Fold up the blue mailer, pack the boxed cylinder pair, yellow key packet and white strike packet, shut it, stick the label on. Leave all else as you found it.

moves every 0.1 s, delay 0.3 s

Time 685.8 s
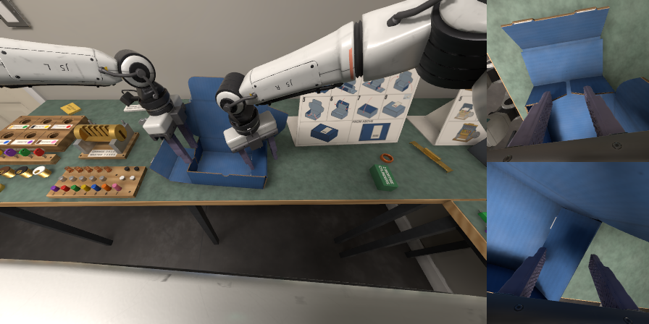C553 R519612333533594509590466526072e556515296 L460608339518598499512499599053e394519293 E504553

R499497505503484495500
R499498505501484497500
R500498506500484499500
R499498505500484500500
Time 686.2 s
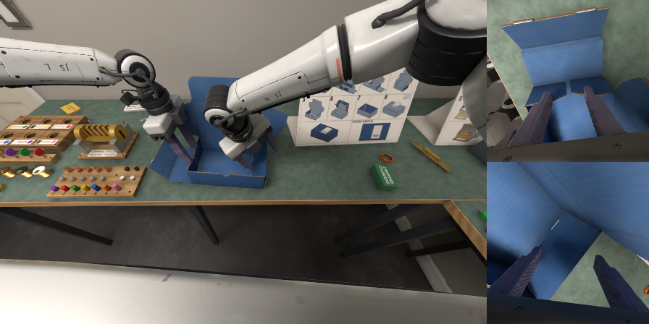C553 R519610335541588524576452544089e552514296 L460608339518598499512499599053e394519292 E504553

R498499504500484500500
R496500503500484500500
R496501503500484500500
R497502502500484500500
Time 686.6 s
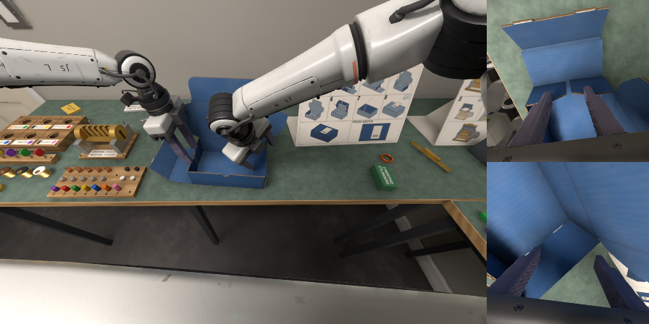C553 R519609337536587535562450561089e555511295 L460608339518598499512499599053e394519293 E504553

R500505501499485499500
R502506501499487499500
R503507500500488500500
R504506500500489500500
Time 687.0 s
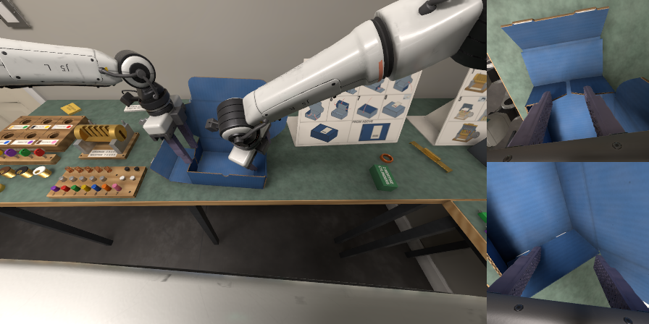C553 R517609338527587542547450572088e560509294 L460608339518598499512499599053e394519293 E504553

R505506500499490500500
R505505500499491500500
R505505500498493500500
R505505500498495499500
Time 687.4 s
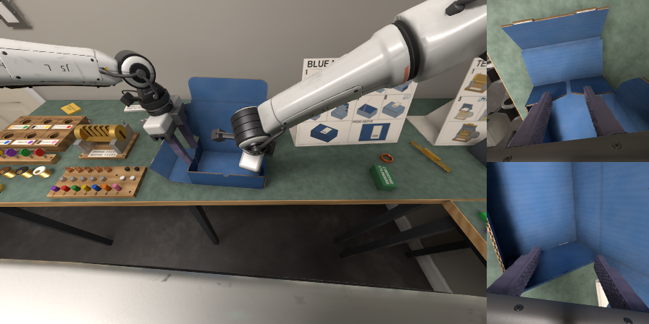C553 R518611338518586547530449581089e565508294 L460608339518598499512499599054e394519293 E504553

R505506499
R504508499
R504511499
R504514500498503495500
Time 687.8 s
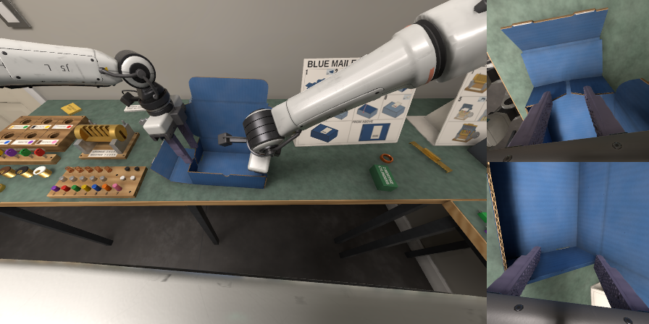C553 R518611338511586550521449583089e570508293 L460608339518598499512499599053e394519293 E504553

R504516500497506489500
R505516500496509486500
R505516499496510487500
R505516499496508491500
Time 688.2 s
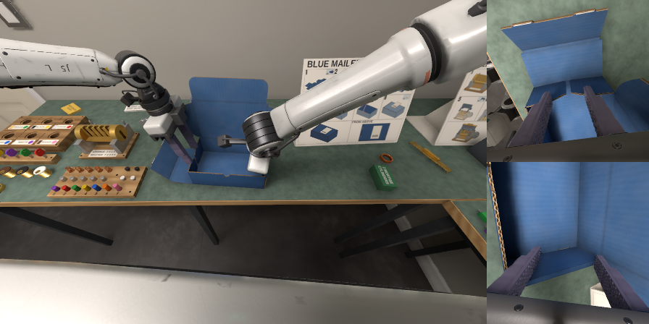C553 R518612339513585550521448583090e567508294 L460608339518598499512499599054e394519293 E504553

hold
hold
hold
hold
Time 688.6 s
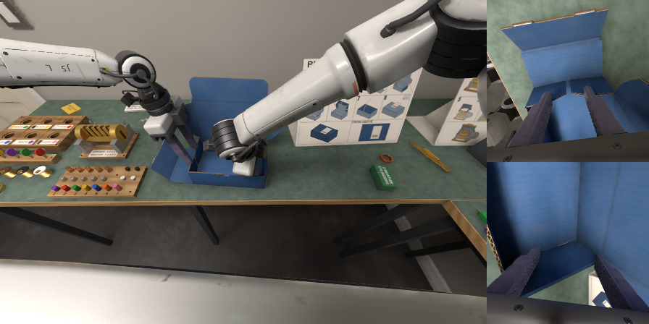C553 R518613339535580549521442579091e552512295 L460608339518598499512499599054e394519293 E504553

hold
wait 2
R500499498494501506500
R496485499494502509500
R495475500495504511500
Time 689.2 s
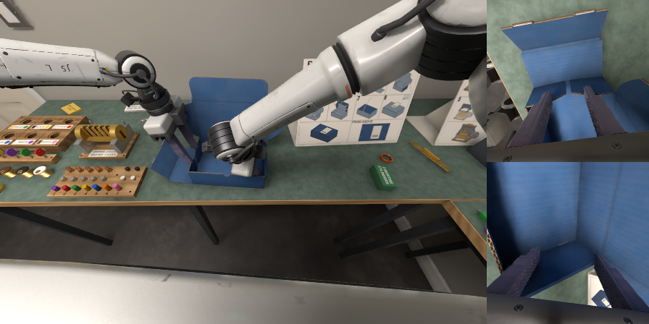C553 R518613339536579549520442579091e551512295 L460608339518598499512499599054e394519293 E504553

R495473501495505511500
R497476501495505510500
R498478502496504509500e519489494
R498486501498503506500
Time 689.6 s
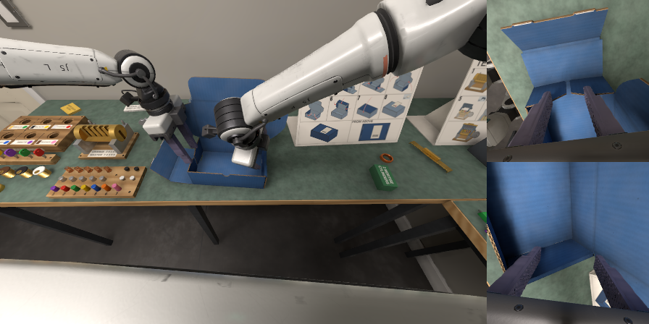C553 R517607338528585545528448581088e558507294 L460608339518598499512499599053e394519292 E504553

hold
hold
hold
R501502499498507502460 L498495497
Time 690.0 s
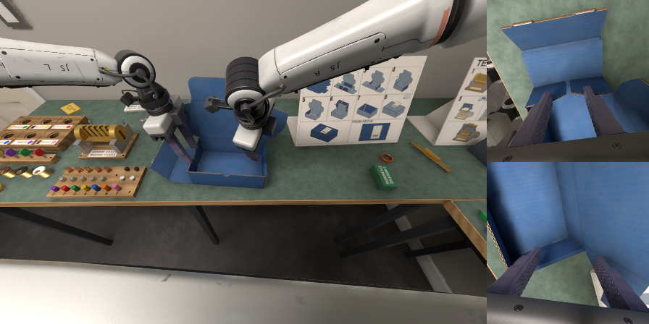C553 R516597339519590539539456581088e567503291 L460608339518598499512499599053e394519293 E504553

R502503498497515505460 L497485494500501501500
R502503497497517506460 L494480495501508501500
R502502496497517506500 L490481497501515501460
R502502497496517506468 L487483500501518501460
R502503497496517506500 L486485500502518502460
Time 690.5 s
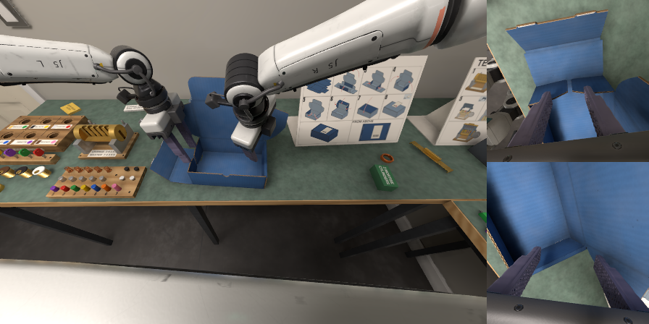C553 R516598338520591536546459578088e567504291 L459606338518598498512500599054e393518291 E504553

R502503497497517506500 L486486499502519502460
R502502497497517506500 L484487500502519502471
R502502497496517506500 L481491501501518502500
R502503497496517505500 L480496502501518502500
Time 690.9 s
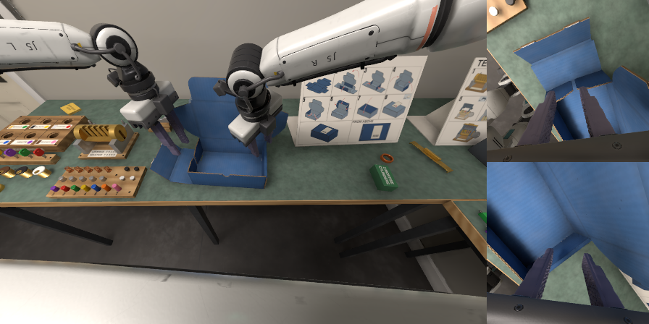C553 R517599336519595525572469563048e568506292 L454597337515599497537497593029e390517288 E504553

R502503496497517505500e504501500 L480500502502519502500e494501494
R502502496497518506500e506501499 L479503502502519502500e494501494
R502501497496518506500e508503500 L479505502502518502500
R502502497496517506500 L480507503502518502500
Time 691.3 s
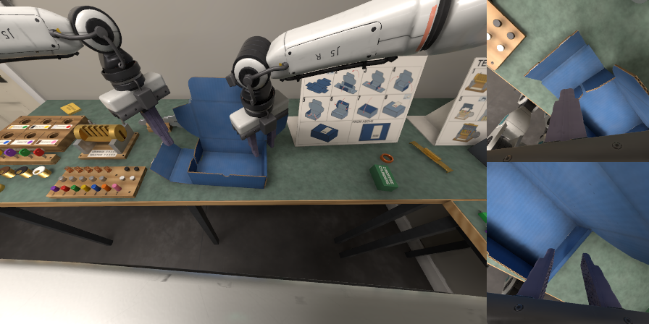C553 R518600335516598515588479543044e570508293 L446593337511599496562496579000e387517286 E504553

R502503497497517506500 L480508503501519502500
R502503497497517506500 L481508502501518502500
R501502496496517506500 L482510503502518502500
R501503497497516506500 L484512502502519501500
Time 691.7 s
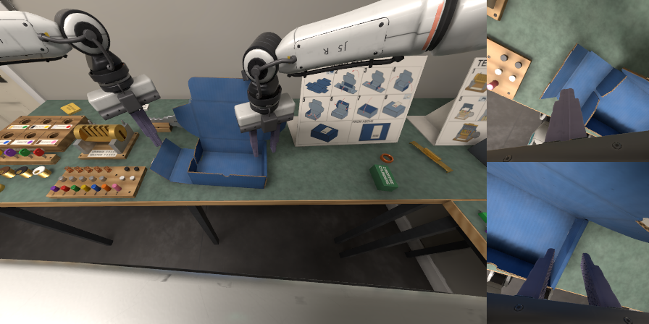C553 R519600333510599506598489518044e574509293 L437595338508600496581496558000e384519283 E504553

R501512498498509503500 L487515502502519502500
R501521499499503501500 L490518502502518502500
R500525500 L494520501502518502500
R500523500e496509504 L497521500502518501500
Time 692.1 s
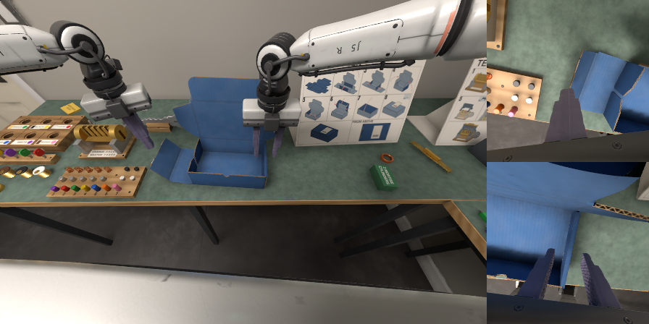C553 R519602332501600500600499493044e578511293 L429599340505600497595497532000e382522282 E504553

R500513500 L500521499502517501500
R500504500 L502521500502514501500e502502503
L503521500501508501500e503504505
L503519500e502506504
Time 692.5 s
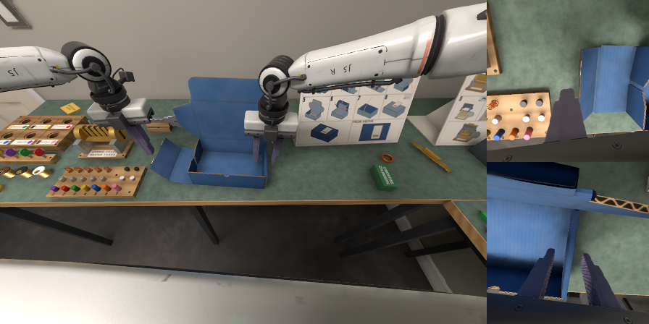C553 R520611332500600499599500490044e578516294 L426608340502600499600498504000e381525282 E504553

L501512500
hold
hold
R500500500500500500460 L500500500
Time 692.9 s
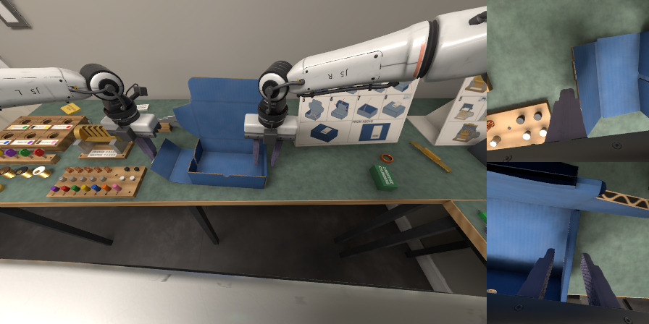C553 R520613332500600499599500490044e578516295 L427617340500600500600500491000e382528284 E504553

R500500500500500500460
R500500500500500500460 L500500500500501500500
R500500500500500500468
hold
hold
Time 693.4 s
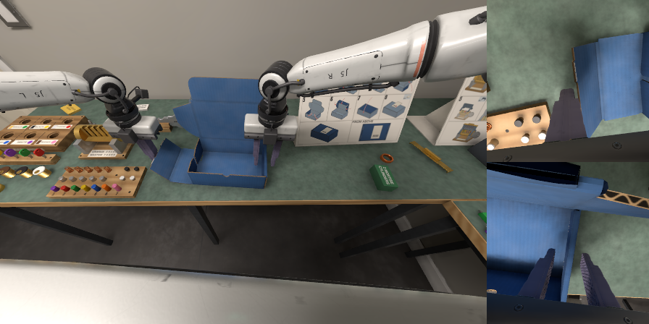C553 R520612332500600499599500490032e578516295 L427618340500600500600500491000e382528284 E504553

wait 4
R500499500
hold
hold
hold
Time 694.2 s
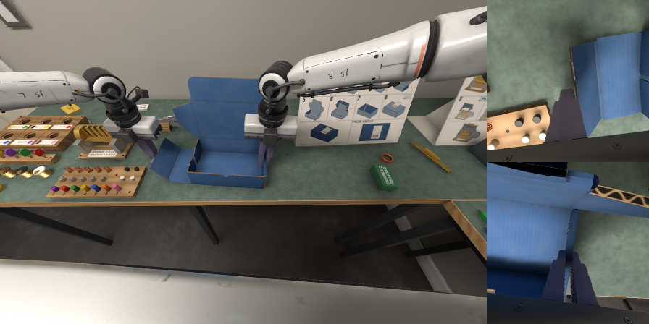C553 R520612332500600499600500490009e578516295 L427618340500600500600500490000e382528284 E504553

L509499499500499498500
L518497498500499496500
L521497498500499495500
R500500499 L520497498499499493514
L514491498499499489500
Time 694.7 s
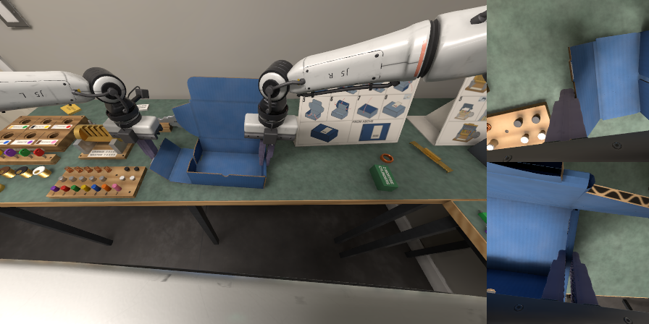C553 R520612332500600499600500490009e578516295 L429618340502600500600498491000e382528284 E504553

L507486499499500486522
L507485500499500484500
L511486500499500484530
L514488500499500485500
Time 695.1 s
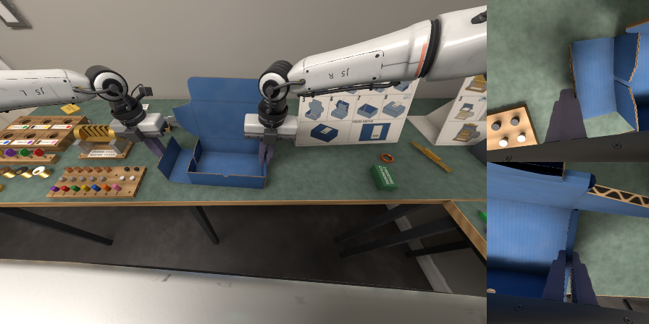C553 R520612332500600499600500490009e578516294 L437615339513599499599487492000e382529283 E504553

L516490499500500487500
L519491499500500492500
L522492498e505494506
L524494499
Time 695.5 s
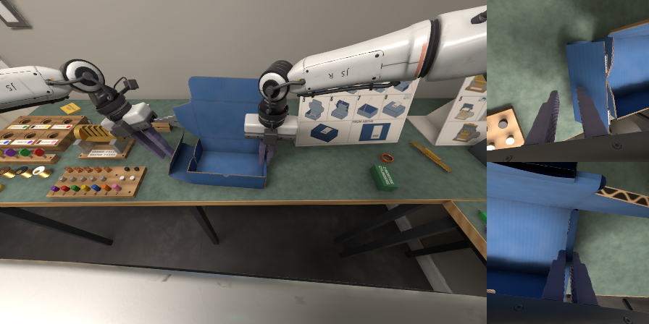C553 R520612332500600499599500490009e578516294 L441609339535593497593465492030e377532278 E504553

L523497498
L523500499
L523503499
L521504499
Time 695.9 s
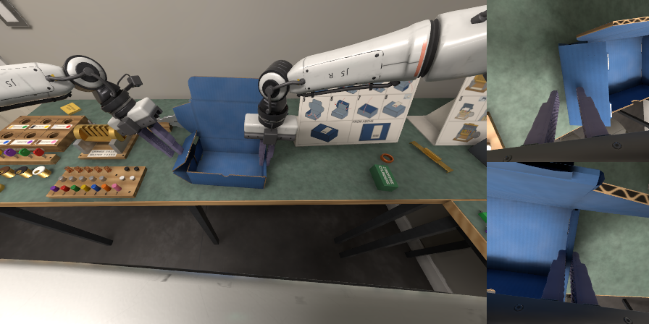C553 R520612332501600499599499490009e578516295 L450605338542591497591458492030e379530280 E504553

L518506499500500501500
L511507499500500507500
L504507500501500515500
L501508500501500518500e525482520
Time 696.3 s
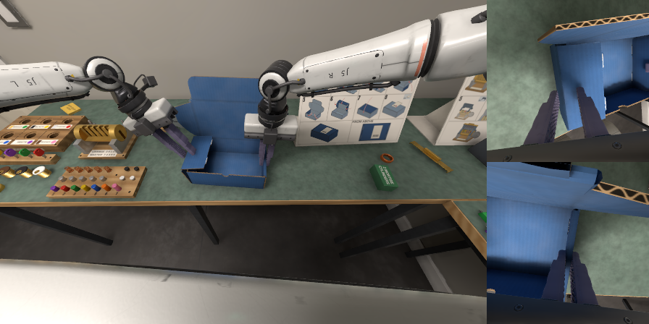C553 R520612332501600499599499490009e578516295 L460606337542591497590458492030e382530284 E504553

L500510500501499519500e529482521
L499511500501499519500e532485521
L498512500501500519500
L497513500501500518500
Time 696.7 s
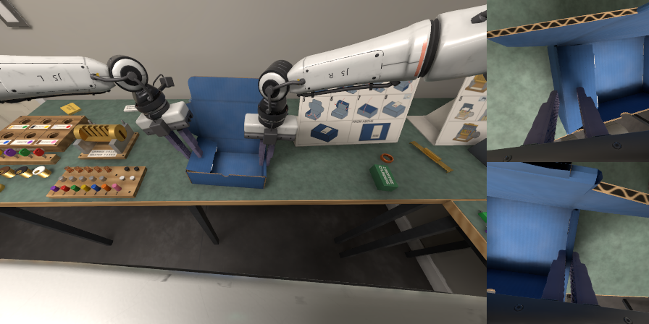C553 R520612332500600499599499490009e578516295 L463608337525597498596475492030e390525291 E504553

L495512500501500515496
L493512500500500504500
L493511500499500493500
L493508500499500493500
